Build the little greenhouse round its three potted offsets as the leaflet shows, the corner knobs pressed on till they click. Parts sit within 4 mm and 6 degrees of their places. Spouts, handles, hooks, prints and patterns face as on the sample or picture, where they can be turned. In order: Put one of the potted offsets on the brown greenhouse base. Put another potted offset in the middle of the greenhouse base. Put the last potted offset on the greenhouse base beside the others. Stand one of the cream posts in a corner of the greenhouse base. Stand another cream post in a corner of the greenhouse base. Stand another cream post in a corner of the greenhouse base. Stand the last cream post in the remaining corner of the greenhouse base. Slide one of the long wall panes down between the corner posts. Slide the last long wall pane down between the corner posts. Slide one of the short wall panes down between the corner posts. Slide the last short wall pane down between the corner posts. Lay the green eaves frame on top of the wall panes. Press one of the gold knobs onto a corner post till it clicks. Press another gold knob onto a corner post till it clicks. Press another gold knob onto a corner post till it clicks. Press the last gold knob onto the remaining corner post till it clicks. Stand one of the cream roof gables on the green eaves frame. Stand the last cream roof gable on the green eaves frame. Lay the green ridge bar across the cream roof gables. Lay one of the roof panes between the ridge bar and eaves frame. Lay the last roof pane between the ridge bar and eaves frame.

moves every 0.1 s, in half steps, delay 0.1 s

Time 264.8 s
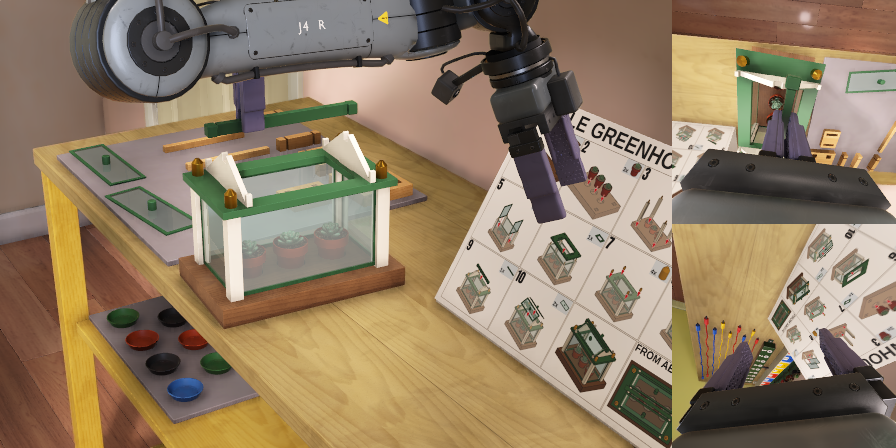C525 R557611502535592485539500592094e458561470 L472618575501600500456500590009e423559650

L502518496
L501506498500500500500
hold
hold
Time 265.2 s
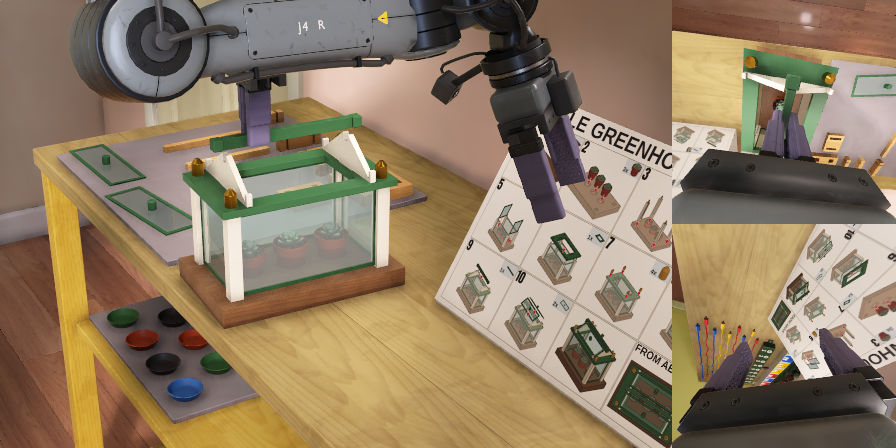C525 R557611502535592485539500592094e458561470 L474622573501600500455500589009e423560648

hold
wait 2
L500502500
L498504499502500496500
L499508497502500495500
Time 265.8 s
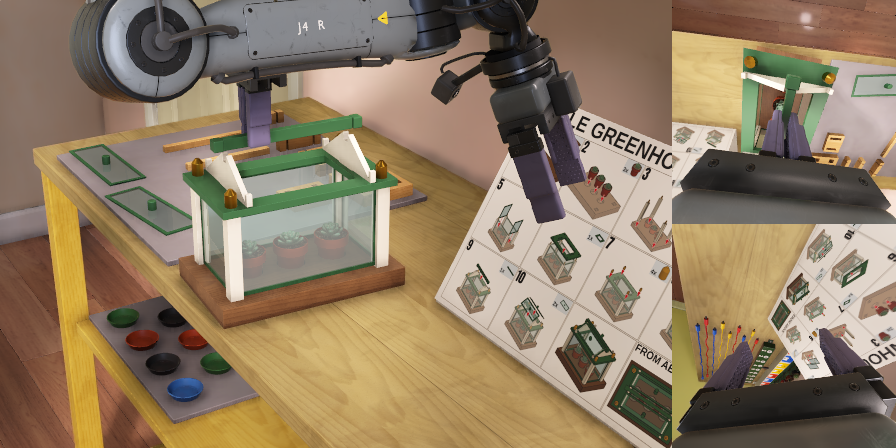C525 R557611502535592485539500592094e458561470 L474622573501600500455500589009e423560648

L502510501
L502508501501500498500
L502506501
L505504502
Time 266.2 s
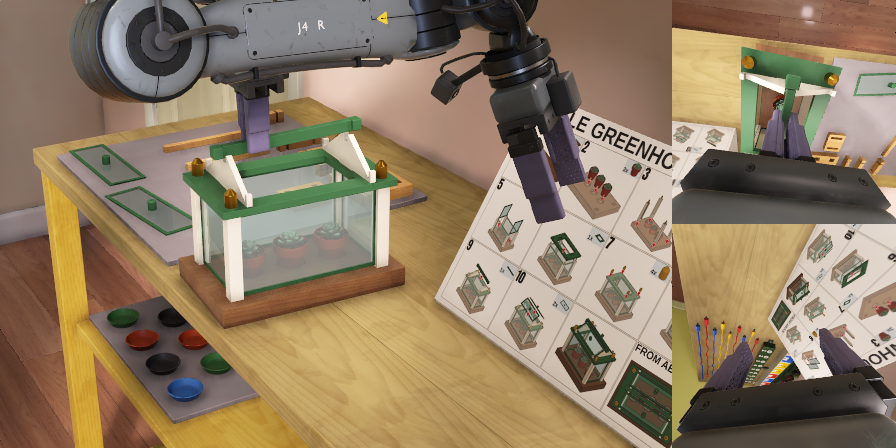C525 R557611502535592485539500592094e458561470 L474624573504600502455500589009e427560650

L503504499498500504500
L498508499498502505500
L496510498498500505500
L497508501
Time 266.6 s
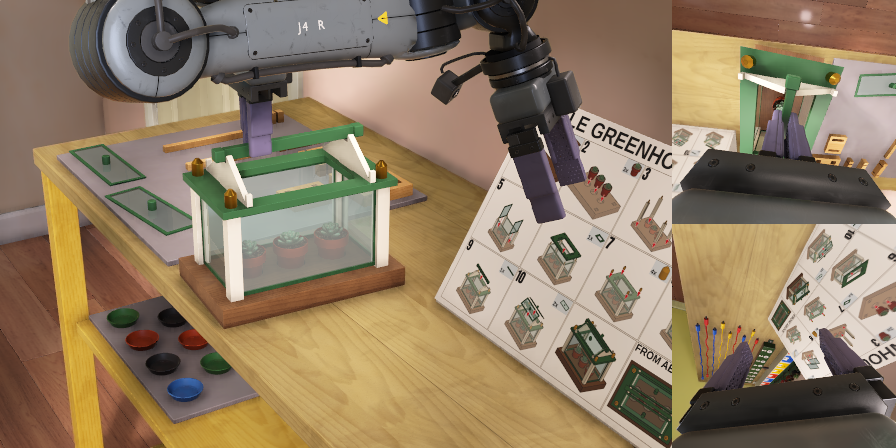C525 R557611502535592485539500592094e458561470 L474626573501600501455500589009e424560647

hold
hold
hold
hold
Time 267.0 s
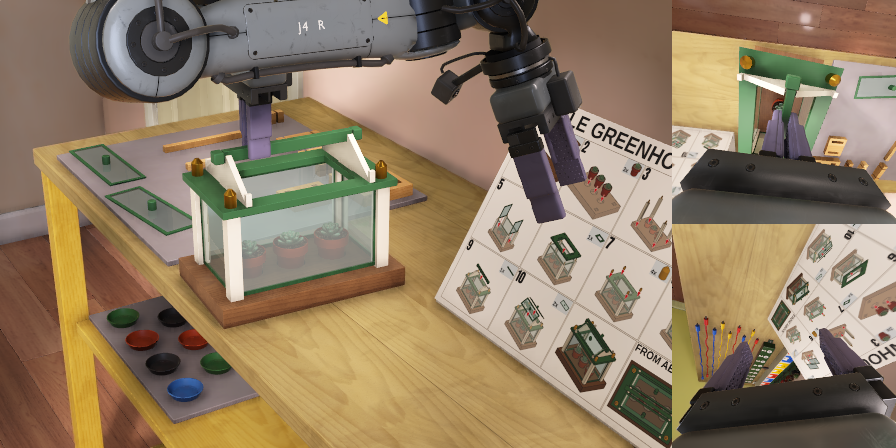C525 R557611502535592485539500592094e458561470 L474626573500600500455500589009e422560646

hold
hold
hold
hold
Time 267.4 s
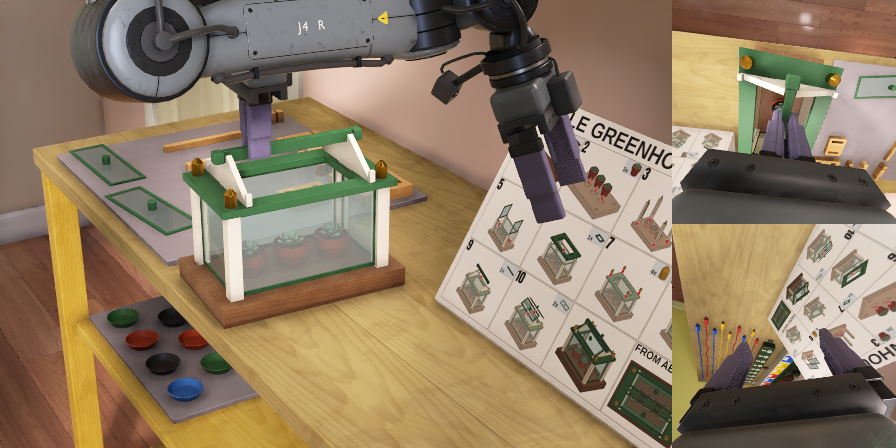C525 R557611502535592485539500592094e458561470 L474626573500600500455500589009e422560646

L500502500500500500513
hold
hold
hold
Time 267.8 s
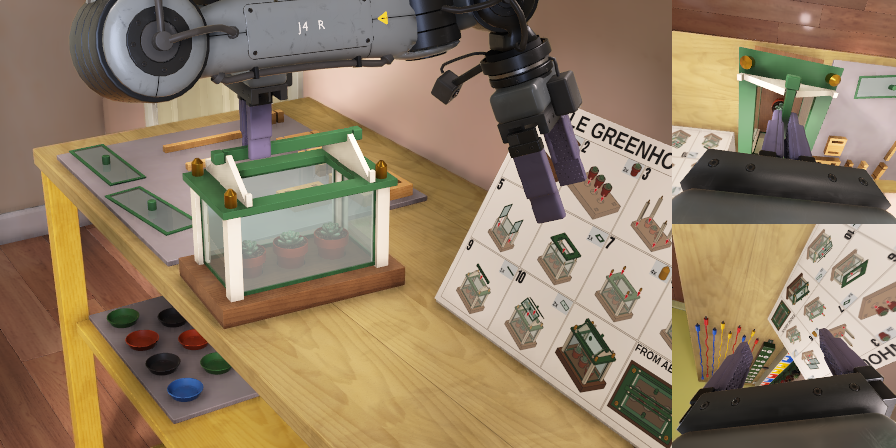C525 R557611502535592485539500592094e458561470 L474626573500600500455500589011e422560646

hold
hold
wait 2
L499476502500502500500
L499458508500504500506
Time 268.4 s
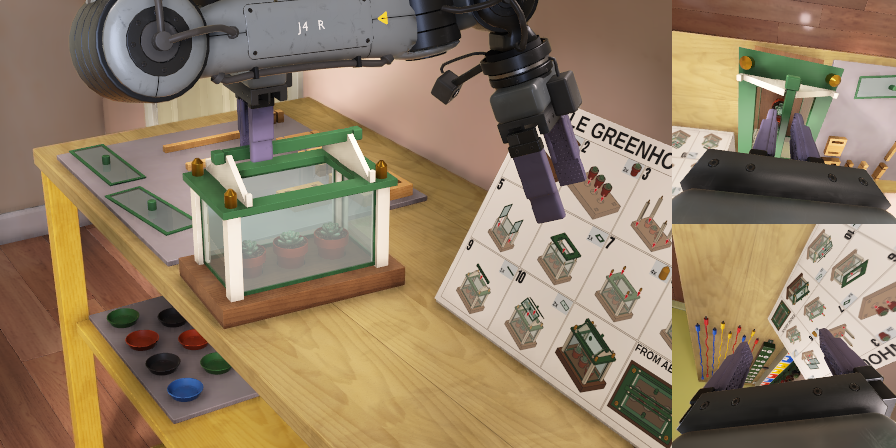C525 R557611502535592485539500592094e458561470 L474626573500600500455500589022e422560646

L490462526501510498500
L477476547502516496500
L463494573503524497500
L454508593504532495500
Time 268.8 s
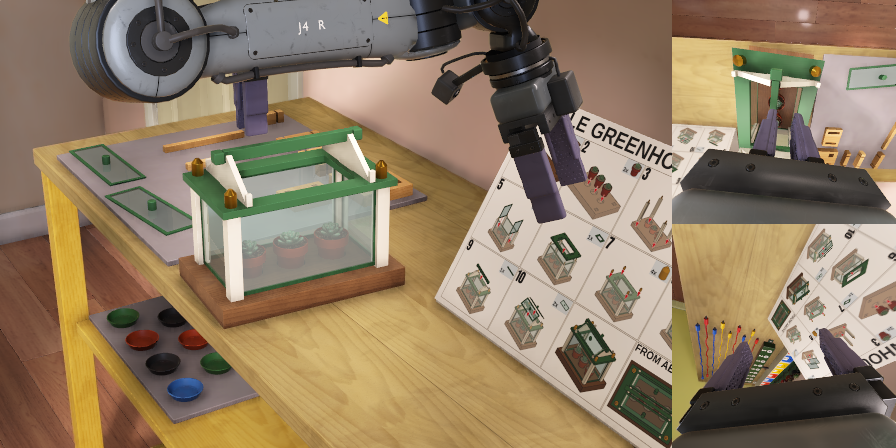C525 R557611502535592485539500592094e458561470 L471619579502600500462500592022e421557654

L447518603502540495500
L444526606501546494500e476408603
L441530603501550494500e513400609
L445530604501554494500
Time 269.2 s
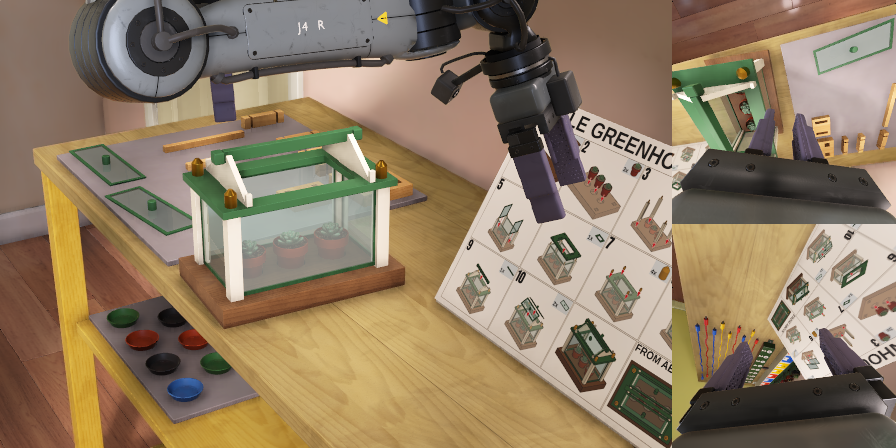C525 R557611502535592485539500592094e458561470 L459622600506600501491499600028e413540675

L440532600500558496500
L438534599500560496500
L440534596499562497500
L439532593500564500500
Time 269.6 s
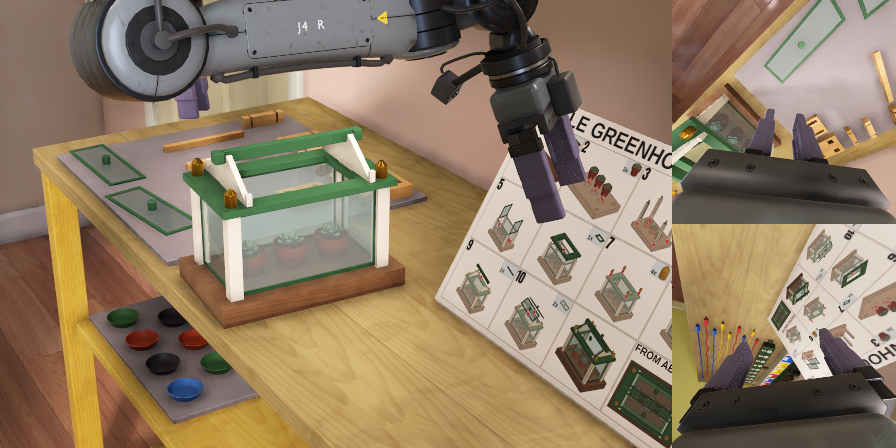C525 R557611502535592485539500592094e458561470 L447629623510599498535499594028e417519692

L438530590500564500500
L437532588500562500500
L437532588502562501500
L437532588503564503500
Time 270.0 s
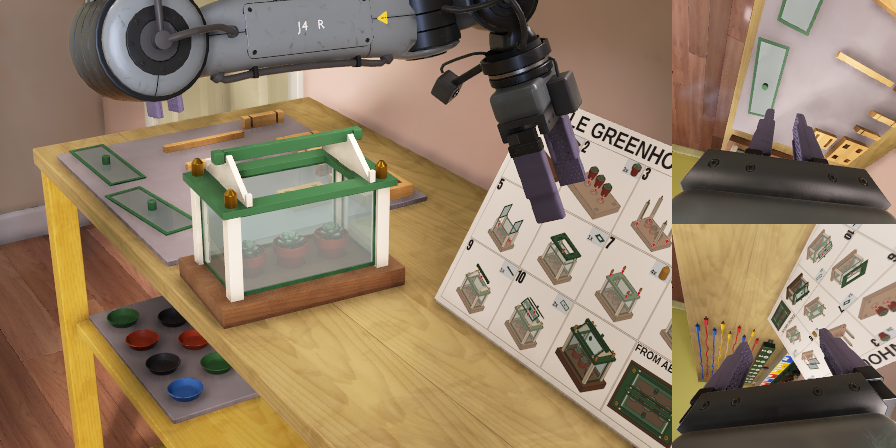C525 R557611502535592485539500592094e458561470 L433637644508599493575499566028e419507698

L434532589505564504500
L431534590507562503500
L427536590508562501500
L428536588508558501500
